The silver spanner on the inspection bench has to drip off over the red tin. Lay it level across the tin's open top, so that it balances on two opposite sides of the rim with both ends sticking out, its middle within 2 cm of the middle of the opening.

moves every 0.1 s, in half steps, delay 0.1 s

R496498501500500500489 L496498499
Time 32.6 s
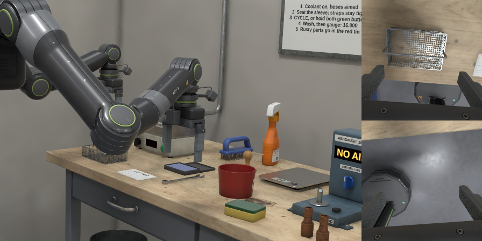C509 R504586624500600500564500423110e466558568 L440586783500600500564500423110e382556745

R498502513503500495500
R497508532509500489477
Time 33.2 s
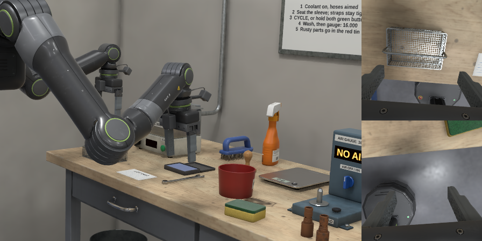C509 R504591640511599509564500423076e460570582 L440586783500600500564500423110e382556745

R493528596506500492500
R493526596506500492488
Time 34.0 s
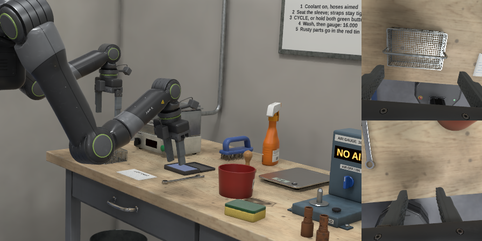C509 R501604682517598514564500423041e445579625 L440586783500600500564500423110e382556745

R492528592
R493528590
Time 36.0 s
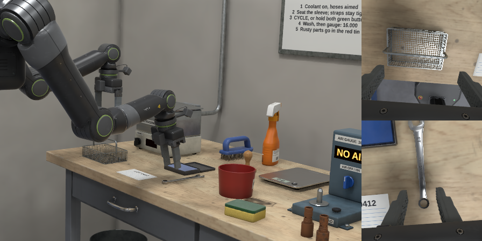C509 R500615714518597514564500423041e444569649 L440586783500600500564500423110e382556745

R527534519493500510500
R521534515496500507500
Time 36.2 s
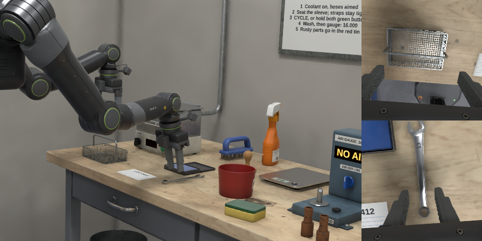C509 R504620717513599510564500423037e452561654 L440586783500600500564500423110e382556745

R513530509499500502500
R505522503 L497498497
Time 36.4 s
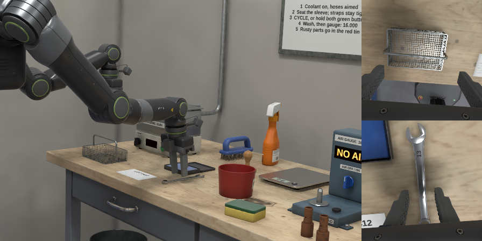C509 R506624719511599509564500423037e455556657 L440586783500600500564500423110e382556745

R500514500
hold
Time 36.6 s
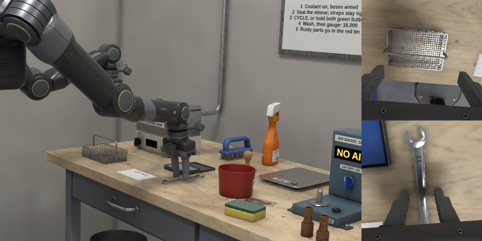C509 R507626719511599509564500423037e456555658 L440586783500600500564500423110e382556745

R497498497500500500500
R498498494500500500463
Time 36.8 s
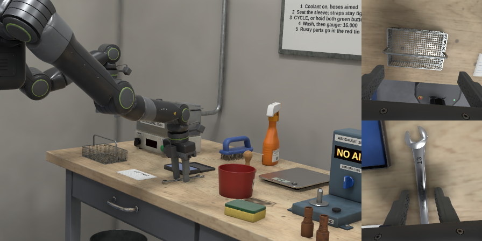C509 R507627719511599509564500423037e456553659 L440586783500600500564500423110e382556745

L499498498
R496498495
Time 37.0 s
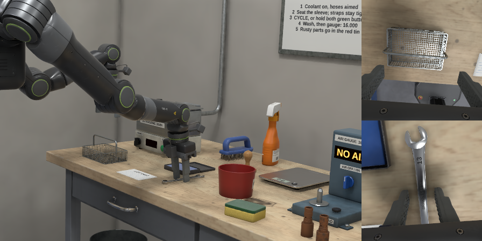C509 R507627719511599509564500423037e456553659 L440586783500600500564500423110e382556745

hold
hold
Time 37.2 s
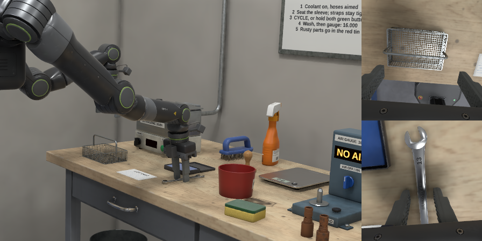C509 R507627720511599509564500423020e456553659 L440586783500600500564500423110e382556745

hold
hold
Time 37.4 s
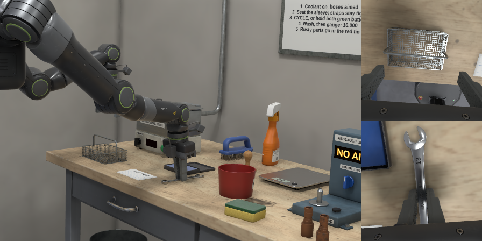C509 R507627720511599509564500423012e456553659 L440586783500600500564500423110e382556745

hold
hold
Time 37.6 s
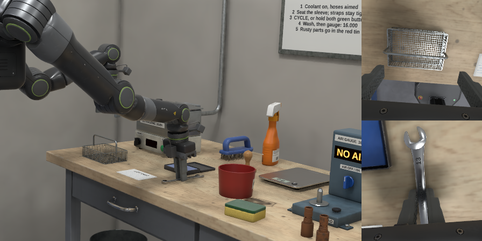C509 R507627720511599509564500423012e456553659 L440586783500600500564500423110e382556745

hold
R496482493
